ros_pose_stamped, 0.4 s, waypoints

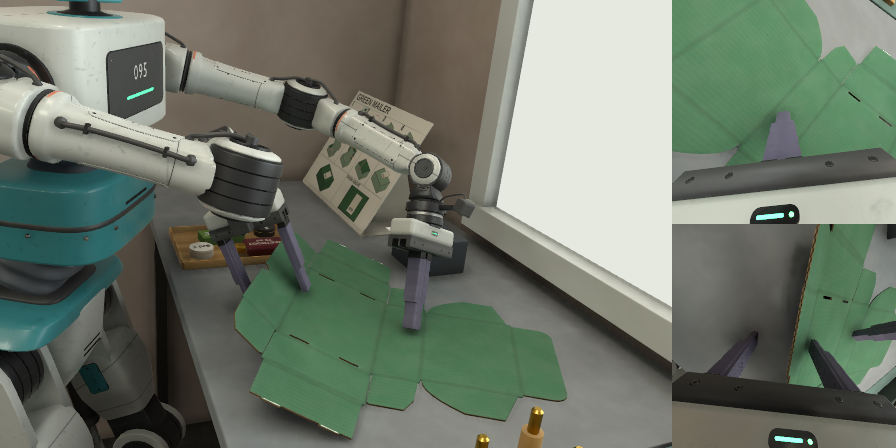R 359 55 42, 42 -3 -91, 90 -6 42, 90. L 592 44 18, -2 -47 -88, -62 -68 38, 0. Base. Camera 515 -913 536, -6 93 -35, 99 10 8
right_pose: {position: {x: 0.3588, y: 0.0548, z: 0.0416}, orientation: {x: 0.714, y: 0.666, z: 0.147, w: 0.157}}
right_gripper: {position: 0.0900}
left_pose: {position: {x: 0.5916, y: 0.0440, z: 0.0184}, orientation: {x: 0.914, y: -0.322, z: 0.072, w: 0.234}}
left_gripper: {position: 0.0000}
base: {forward: 0.0000, left: 0.0000, turn_left: 0.000}

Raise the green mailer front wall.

right_pose: {position: {x: 0.3625, y: 0.0551, z: 0.0415}, orientation: {x: 0.714, y: 0.666, z: 0.148, w: 0.157}}
right_gripper: {position: 0.0897}
left_pose: {position: {x: 0.5737, y: 0.0562, z: 0.0549}, orientation: {x: 0.927, y: -0.257, z: 0.047, w: 0.268}}
left_gripper: {position: 0.0001}
base: {forward: 0.0001, left: 0.0000, turn_left: 0.000}
